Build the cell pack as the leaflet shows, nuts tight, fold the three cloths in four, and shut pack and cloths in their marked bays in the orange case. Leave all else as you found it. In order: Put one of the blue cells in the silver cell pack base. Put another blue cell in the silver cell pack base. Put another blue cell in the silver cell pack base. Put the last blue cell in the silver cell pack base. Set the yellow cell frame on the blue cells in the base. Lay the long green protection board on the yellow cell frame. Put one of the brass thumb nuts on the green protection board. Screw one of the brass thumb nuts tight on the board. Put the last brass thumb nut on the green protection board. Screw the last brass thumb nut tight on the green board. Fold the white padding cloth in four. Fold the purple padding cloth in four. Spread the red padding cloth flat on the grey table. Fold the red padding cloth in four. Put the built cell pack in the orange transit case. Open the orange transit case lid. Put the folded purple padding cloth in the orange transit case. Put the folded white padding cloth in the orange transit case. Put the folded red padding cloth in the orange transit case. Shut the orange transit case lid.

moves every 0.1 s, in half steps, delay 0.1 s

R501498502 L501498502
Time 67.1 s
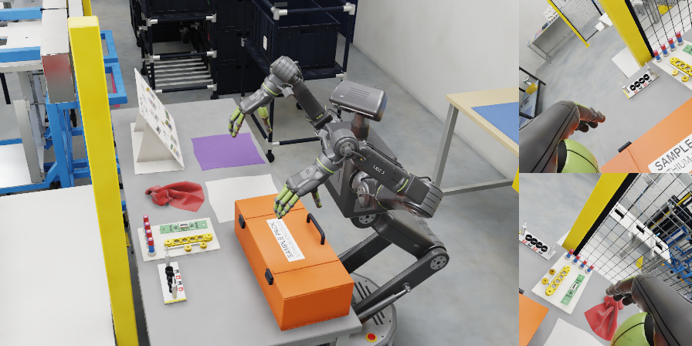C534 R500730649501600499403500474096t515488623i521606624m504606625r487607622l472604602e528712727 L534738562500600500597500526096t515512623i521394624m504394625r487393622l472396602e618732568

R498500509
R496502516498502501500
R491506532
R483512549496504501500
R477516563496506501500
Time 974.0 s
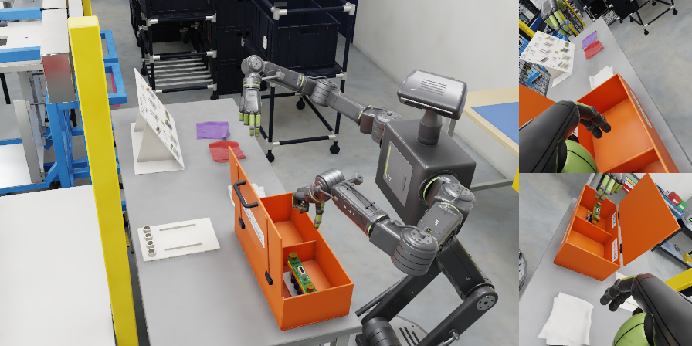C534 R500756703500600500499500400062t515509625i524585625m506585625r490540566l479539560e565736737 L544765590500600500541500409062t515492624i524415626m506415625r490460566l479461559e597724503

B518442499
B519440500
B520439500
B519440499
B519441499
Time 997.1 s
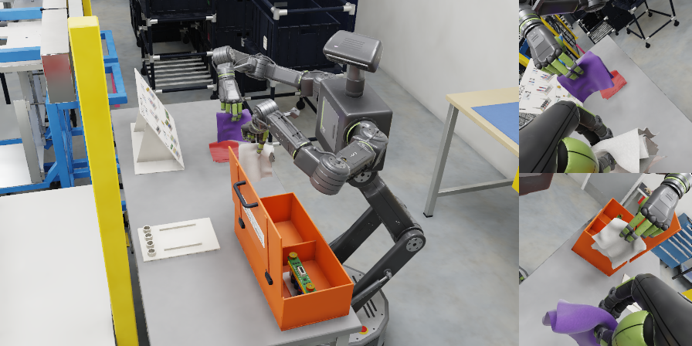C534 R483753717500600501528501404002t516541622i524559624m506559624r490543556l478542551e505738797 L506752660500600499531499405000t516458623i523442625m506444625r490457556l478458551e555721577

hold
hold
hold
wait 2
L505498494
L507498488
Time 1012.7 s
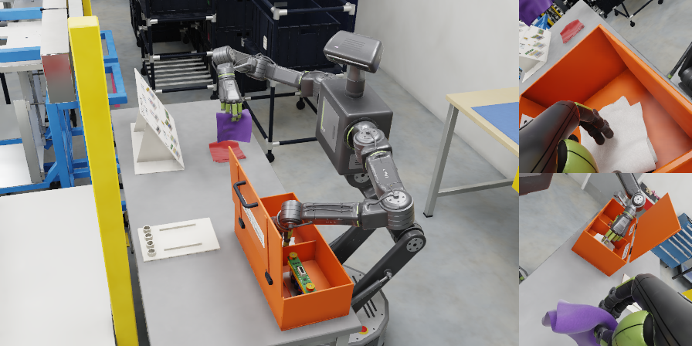C534 R483753717500600501528501404002t516541622i524559624m506559624r490543556l478542551e505739797 L526804602501600497532497405040t515481624i524426626m507426625r490460566l478461559e601740565

L502486501498500499500
L502488501
L500488500
L502486499
L502486501
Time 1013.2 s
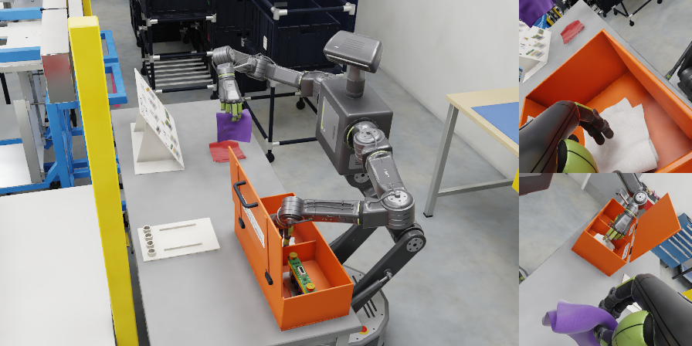C534 R483753717500600501528501404002t516541622i524559624m506559624r490543556l478542551e505739797 L526801601502600496532495405040t515481624i524426626m507426625r490460566l478461559e602740565

L502488501498500501500
hold
L501496502
hold
hold
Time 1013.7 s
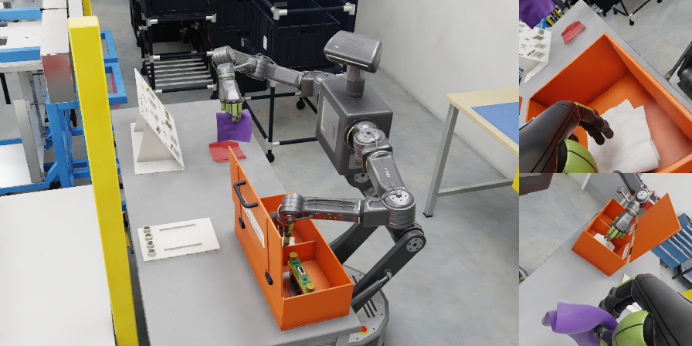C534 R483753717500600501528501404002t516541622i524559624m506559624r490543556l478542551e505739797 L526799601501600495532495405040t515481624i524426626m507426625r490460566l478461559e602739565

L502480501
L502458501
L504436501502500499500
L508420498504500499500
L516420485504500501500
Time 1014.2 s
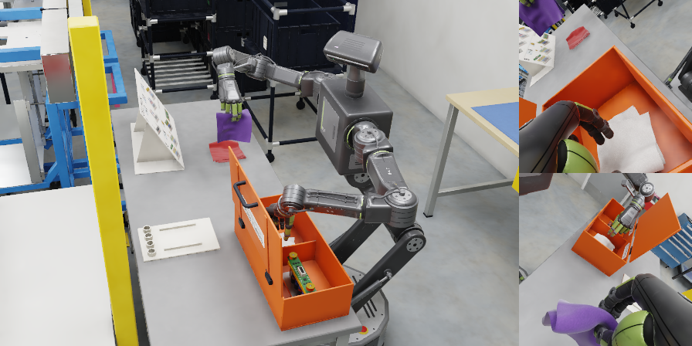C534 R483753717500600501528501404002t516541622i524559624m506559624r490543556l478542551e505739797 L527789601501600496531496405040t515481624i524426626m507426625r490460566l478461559e603738565

L527426471
L536432462502498501500
L541436456504498501500t500499500i500502500m499501500
L541440448504496501500
L541448444502492499500m500501500
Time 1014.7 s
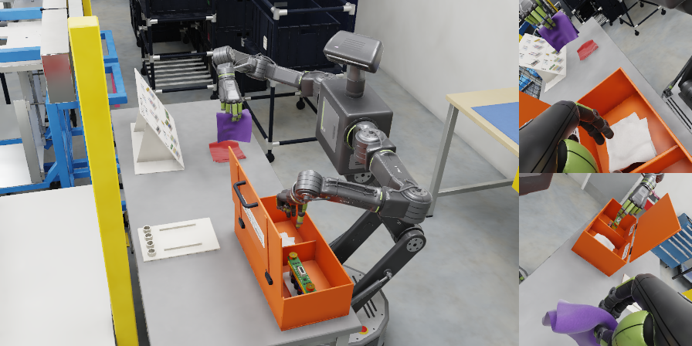C534 R483753717500600501528501404002t516541622i524559624m506559624r490543556l478542551e505739797 L535770591500600500533500405039t515480624i524427626m506426625r490460566l478461559e611736566

L541452442499488498500t500494499i499504499m500503499r500500499
L538456440499486498500t500497500i500503500m500503500r500500501e523506506
L532464453500488500500t500495499i500504499m500503499r500500499e516508504
L524474468500490500500t500500501i501500500m500501500r500500501
L512486484t500494499i500503499m500503499r500500499
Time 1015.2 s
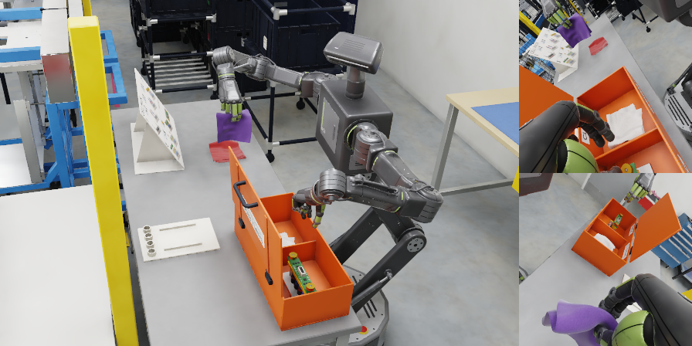C534 R483753717500600501528501404002t516541622i524559624m506559624r490543556l478542551e505739796 L545759576500600501543501410030t515475624i524431625m506430625r490460566l478461559e619736568

Lt500502500i500499500m500499500r500500501
Lt500501500m500500501
Lt500503501m500499501
hold
hold
R503496497
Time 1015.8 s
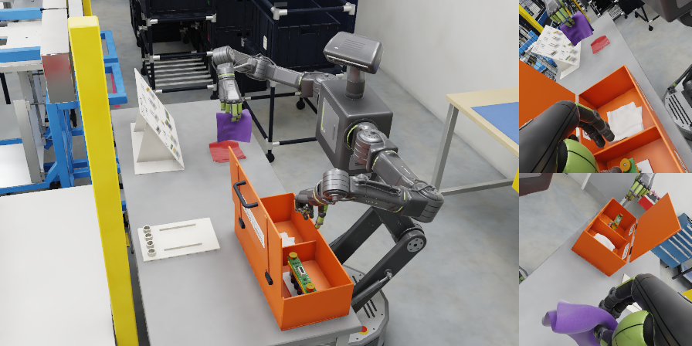C534 R483753717500600501528501404002t516541622i524559624m506559624r490543556l478542551e505739796 L545758574500600500544500410031t515476624i524431625m506430625r490460567l478461559e619736568

R507496489 L502496501
R512494478
R515494468498498501500
R520492456 L502496499
R522492449498500499500 L502496499498498501500
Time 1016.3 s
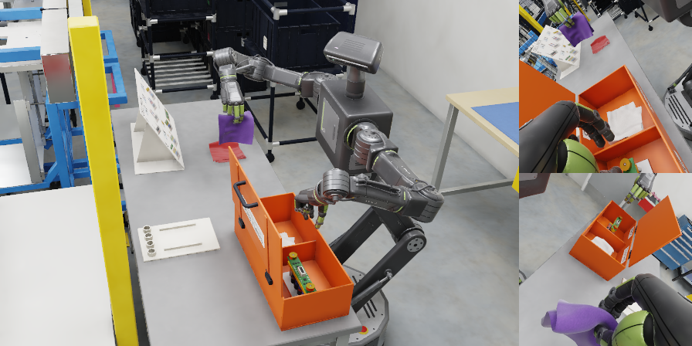C534 R485752710500600500529500404002t516541622i524559624m506559624r490543556l478542551e503739793 L546758574500600500544500410031t515476625i524431625m506430625r490460567l478461559e619736568

R522490447498500499500e482488468 L504496499
R522490449496498501500 L504494499500498500500e502498499
R524490449496498501500 L503494497e499502498
R524492449 L505496496500498500500e499504498
R522490449498500499500 L505494496500496500500e499500498
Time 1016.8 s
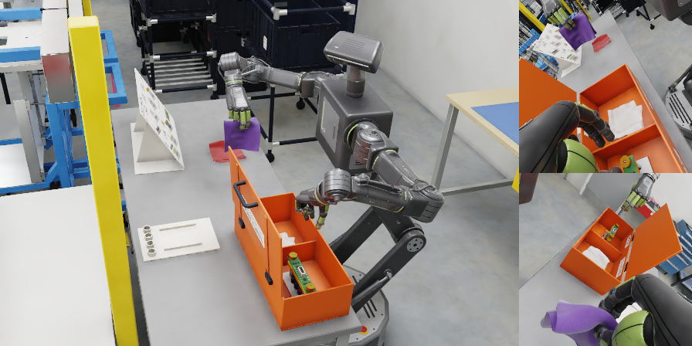C534 R491750695501600499530498405002t516541622i524559624m506559624r490543556l478542551e497736784 L546757573500600500546500411031t515476625i524431625m506430625r490460567l478461559e620736568

R522492449496498499500 L505494496e500502500
R522492449 L503494495500498500500
R524490447 L505494494498496501500
R524490447498500499500 L505492494
R522490449496498499500 L506492494500496500500
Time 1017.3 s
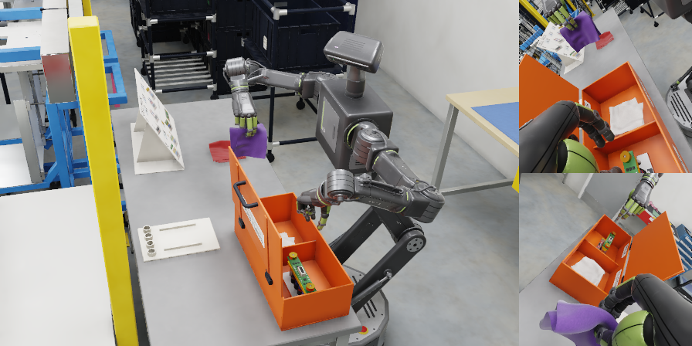C534 R497748679501600497531497405002t516541622i524559624m506559624r490543556l478542551e493734771 L547756571500600500549500413031t515476625i524431625m506430625r490460567l478461559e620736569

R522490449 L504492493
R522490449496500501500 L504492493500496500500
R522492449496500499500 L504492493500496500500
R524492449e496488453 L506492494500496500500
R524494447496498499500e498484452 L506494494498496501500
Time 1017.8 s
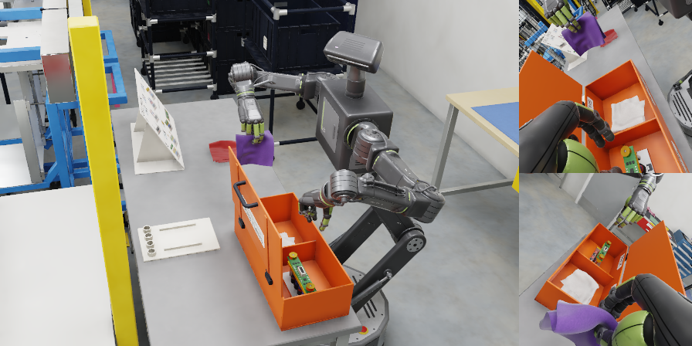C534 R503746664502600494532494405002t516541622i524559624m506559624r490543556l478542551e491732759 L548755568500600500552500414031t515476625i524431625m506430625r490460567l478461559e620736569

R522496447494498500500 L506494494
R522500449493500498500 L505494494500498500500
R522500449491500497500 L503492497500498500500
R522502449491500497500 L503494497500496500500
R522502449491500498500 L503494497
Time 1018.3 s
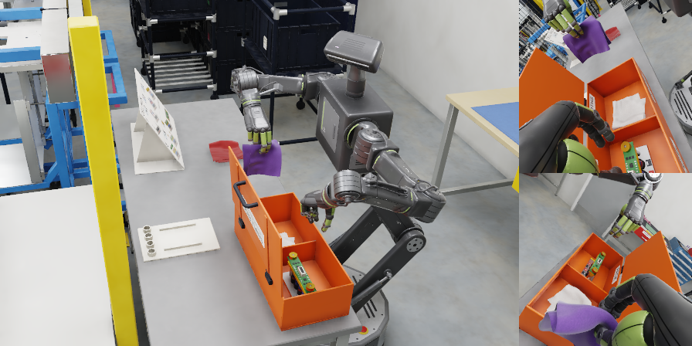C534 R509746649504599489532488406002t516541622i524559624m506559624r490543556l478542551e491730747 L549753566500600500554500416031t515476625i524431625m506430625r490460567l478461559e621736569

R522502449491500498500 L503494497
R522502449491500498500 L502496499500498500500
R522502449491500498500 L502496499
R523502451491500498500 L504496499
R520502456493500498500e509498466
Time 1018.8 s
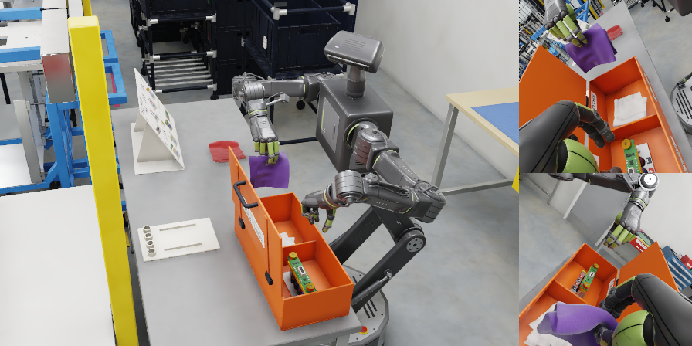C534 R515747633506598481532480407002t516541622i524559624m506559624r490543556l478542551e492732735 L549753564500600500556500417031t515476625i524431625m506430625r490460567l478461559e621736569

R516502464493500498500 L502496501
R511500476
R509498487496500499500 L501496504500498500500
R505498496 L501496504
R502498501
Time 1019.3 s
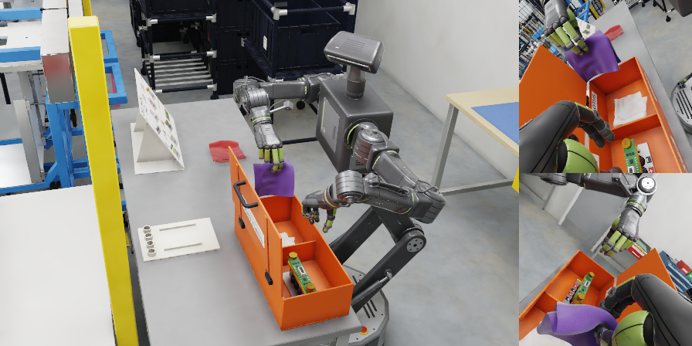C534 R518748625507597477532476408002t516541622i524559624m506559624r490543556l478542551e494732728 L549753564500600500556500417031t515476625i524431625m506430625r490460567l478461559e620736569

hold
hold
hold
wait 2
R502496506
hold
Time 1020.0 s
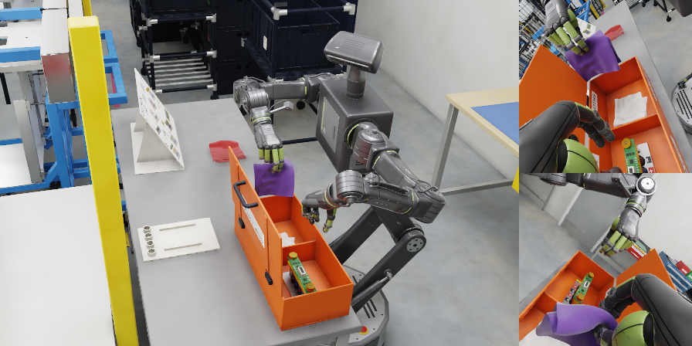C534 R518748625507597477532476408002t516541622i524559624m506559624r490543556l478542551e494733728 L549753564500600500556500417031t515476625i524431625m506430625r490460567l478461559e620736569

hold
hold
hold
R504500499
R505504494498500499500
R506508486495500497500
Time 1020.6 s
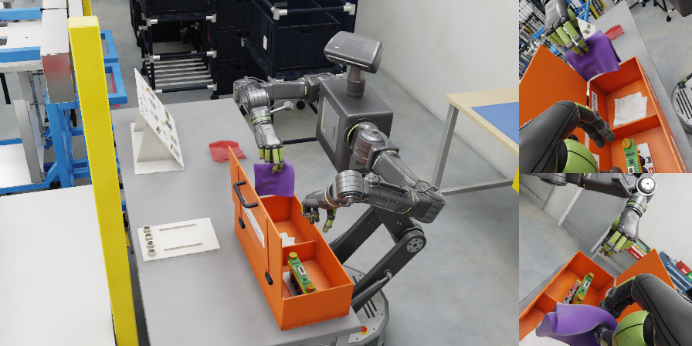C534 R518748624507597477532476408002t516541622i524559624m506559624r490543556l478542551e494733728 L549753564500600500556500417031t515476625i524431625m506430625r490460567l478461559e620736569

R510510478493500498500e504502486
R512514471491500498500e506492484
R511516467491502497500e506490484
R513518467491500497500e507494481 Le500500500
R514518469489500497500e507492481
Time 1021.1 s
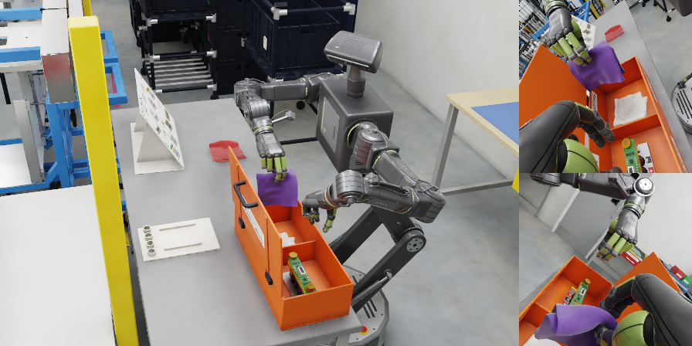C534 R521752616510595470530468410002t516541622i524559624m506559624r490543556l478542551e495733725 L549752564500600500556500417031t515476625i524431625m506430625r490460567l478461559e621736569

R510526472491500497500e506496486
R510526476491500497500e506502484
R509532483493500498500e505504488
R507538488493500498500e503512491
R505540490493500498500e502528491
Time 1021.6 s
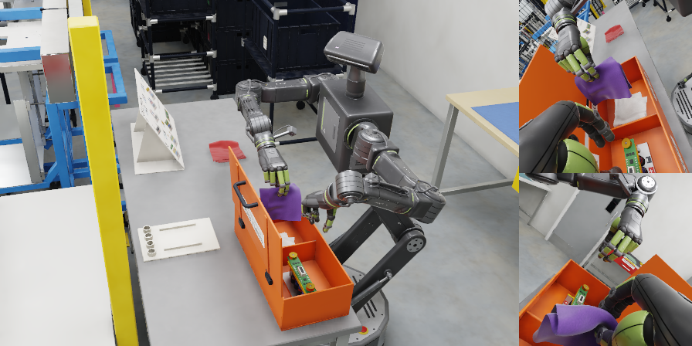C534 R523761608513592463530461413002t516542622i524559624m506559624r490543556l478542551e496732722 L549753564500600500556500417031t515476625i524431625m506430625r490460567l478461559e620736569

R505540490493500498500 Le500496500
R505540490
R507540489496500499500
R510532484494500500500
R510530478
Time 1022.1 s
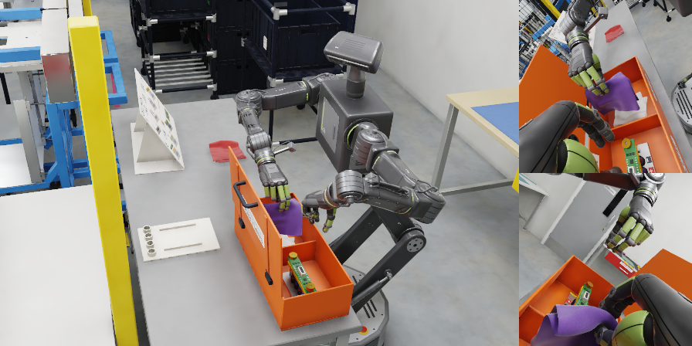C534 R524772604514590458529456415002t516542622i524559624m506559624r490543556l478542551e496741720 L549753564500600500556500417031t515476625i524431625m506430625r490460567l478461559e620736569

R510524472
R514520469
R514516471e519506467
R511512476
R507506483
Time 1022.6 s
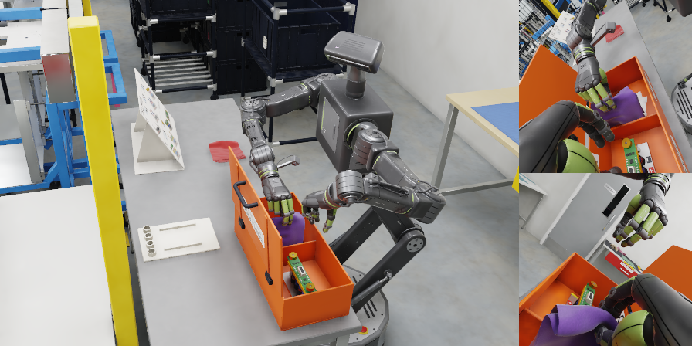C534 R527779596514590458529455415002t516542622i524559624m506559624r490543556l478542551e501746712 L549753564500600500556500417031t515476625i524431625m506430625r490460567l478461559e620736569

R506504492
R503500497
R502498501
hold
hold
hold
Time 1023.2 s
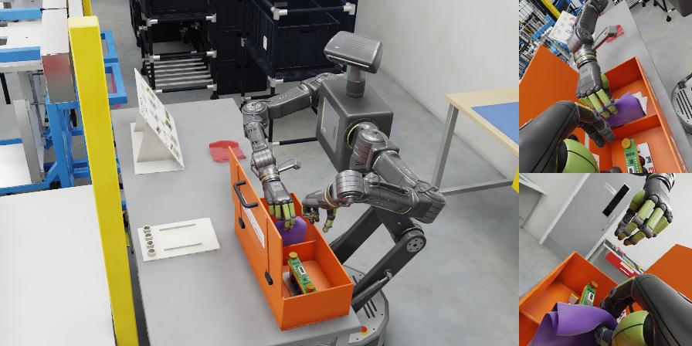C534 R528780593514589458529455415002t516542622i524559624m506559624r490543556l478542551e503747709 L549753564500600500556500417031t515476625i524431625m506430625r490460567l478461559e620736569

hold
R501500504
R501502504
R503506503
R503508503498500499500
R501508504
R499508504
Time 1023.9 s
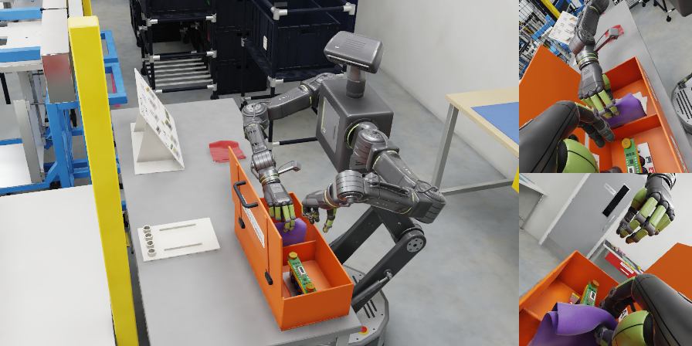C534 R528782594515589457529454416002t516542622i524559624m506559624r490543556l478542551e503749710 L549753564500600500556500417031t515476625i524431625m506430625r490460567l478461559e620736569

R500508506
R500508506
R502508506
R500508508
R499506511
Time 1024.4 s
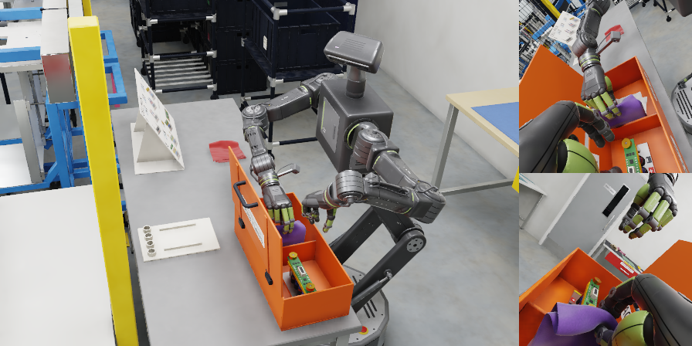C534 R528785594515589457529454416002t516542622i524559624m506559624r490543556l478542551e503751710 L549753564500600500556500417031t515476625i524431625m506430625r490460567l478461559e620736569

R498504513
R500504513
R499502511
R499502511
R498502513
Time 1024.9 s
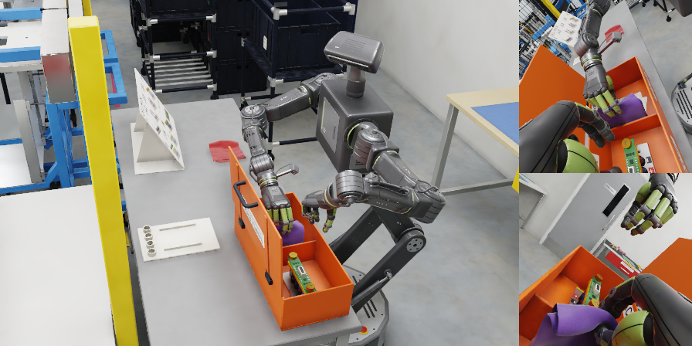C534 R527786597515589457529454416002t516542622i524559624m506559624r490543556l478542551e501752713 L549753564500600500556500417031t515476625i524431625m506430625r490460567l478461559e620736569

R498502513
R500500513
R500500513
R498500513
R498502513
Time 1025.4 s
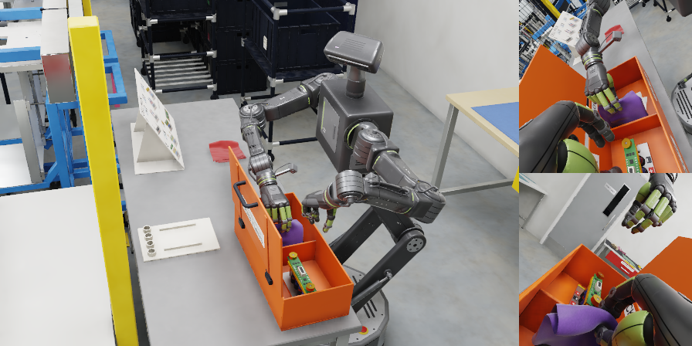C534 R526788600514589457529454416002t516542622i524559624m506559624r490543556l478542551e500753715 L549753564500600500556500417031t515476625i524431625m506430625r490460567l478461559e620736569

R500502513
R500502513502500499500e497492503
R497502511
R497502511
R500502513
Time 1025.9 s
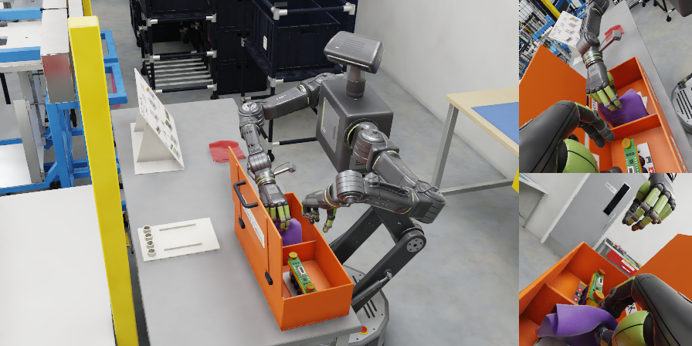C534 R525789602515589457528455415002t516542622i524559624m506559624r490543556l478542551e499752718 L549753564500600500556500417031t515476625i524431625m506430625r490460567l478461559e620736569

R500502513501500502500
R500502513
R497502511502500499500
R497504511502500499500
R499504511
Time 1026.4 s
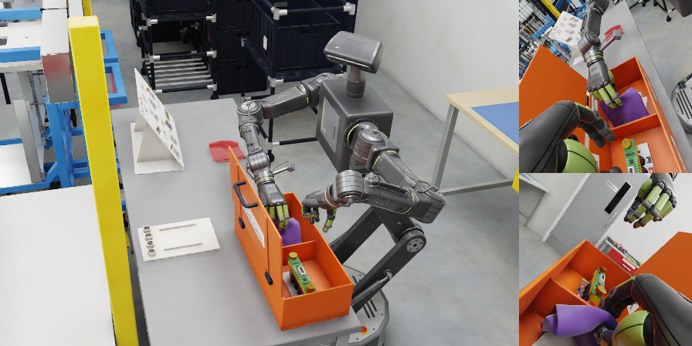C534 R524790605514590458528456415002t516542622i524559624m506559624r490543556l478542551e498752720 L549753564500600500556500417031t515476625i524431625m506430625r490460567l478461559e620736569

R499504511502500501500
R499502511
R500502513
R500504513
R497504511502500501500
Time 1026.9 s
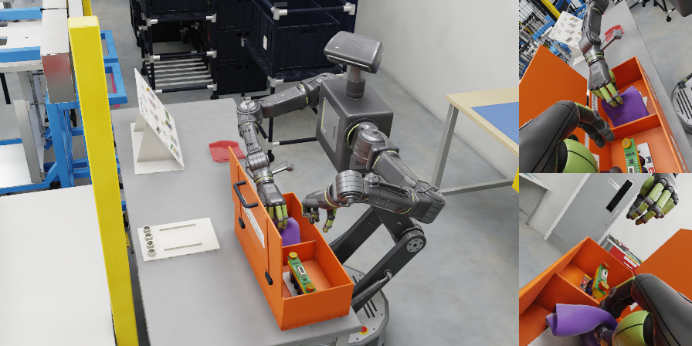C534 R523792608514590460529457414002t516542622i524559624m506559624r490543556l478542551e497753722 L549753564500600500556500417031t515476625i524431625m506430625r490460567l478461559e620736569

R497504511
R499502511502500501500
R499504511
R499504511502500501500
R499504511e502510499
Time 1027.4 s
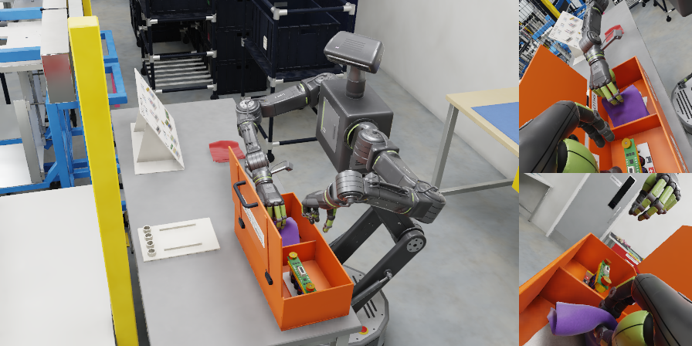C534 R522794610513591462529460413002t516542622i524559624m506559624r490543556l478542551e496752724 L549753564500600500556500417031t515476625i524431625m506430625r490460567l478461559e620736569

R499502511502500501500e502510499
R499506511504500501500e502506499
R498504509505500503500e501502498
R498504509505500503500
R499504511504500501500
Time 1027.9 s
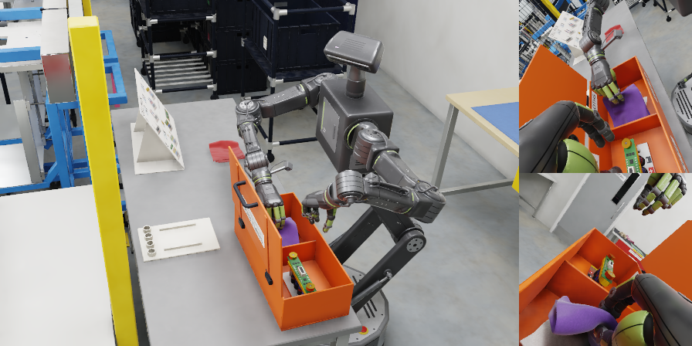C534 R522796612511593465530464412002t516542622i524559624m506559624r490543556l478542551e496754725 L549753564500600500556500417031t515476625i524431625m506430625r490460567l478461559e620736569

R498504509504500501500
R498506509505500503500
R500506508505500503500
R501504510505500503500
R499504511
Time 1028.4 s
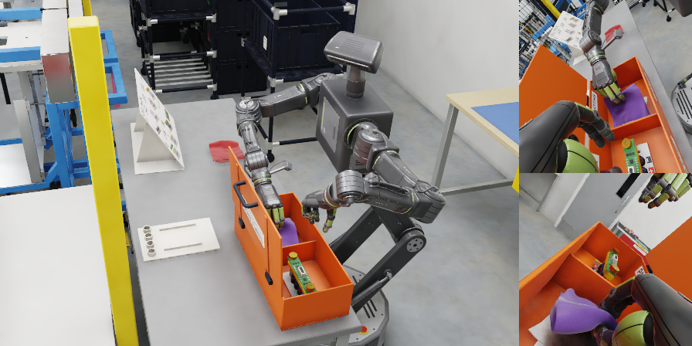C534 R521798614510595470530468410002t516542622i524559624m506559624r490543556l478542551e496753725 L549753564500600500556500417031t515476625i524431625m506430625r490460567l478461559e620736569

R498506509504500501500
R500506508506500500500
R500504508505500503500e503506497
R498506509505500503500
R498506509505500503500
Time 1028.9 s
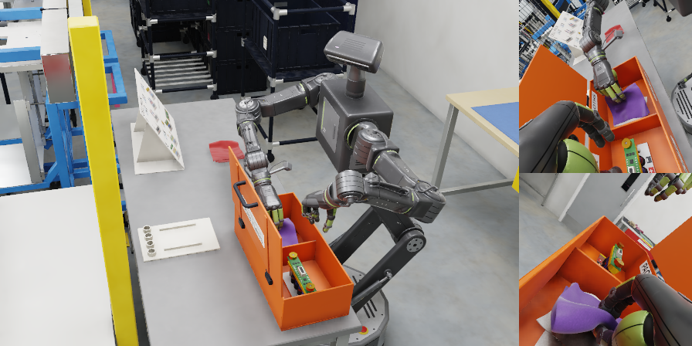C534 R520800616509596474530473409002t516541622i524559624m506559624r490543556l478542551e496753725 L549753564500600500556500417031t515476625i524431625m506430625r490460567l478461559e620736569

R500506508505500503500
R500504508505500503500e503506495
R498506509505500503500
R498506509507500502500
R498506509507500502500
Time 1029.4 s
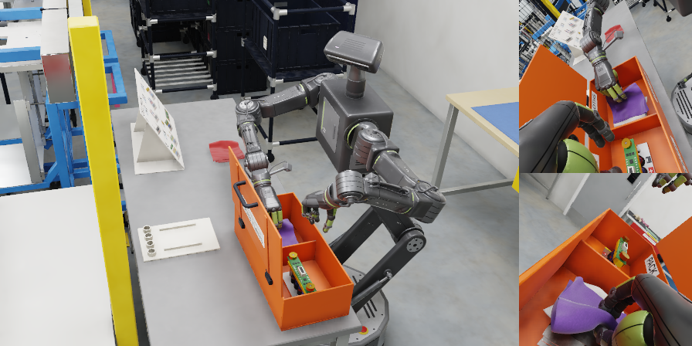C534 R519802618507598479531478407002t516541622i524559624m506559624r490543556l478542551e496754725 L549753564500600500556500417031t515476625i524431625m506430625r490460567l478461559e620736569

R500506508507500502500e504506493
R500506508505500503500
R500506508505500503500
R498506509505500503500
R500506506507500502500e505506494
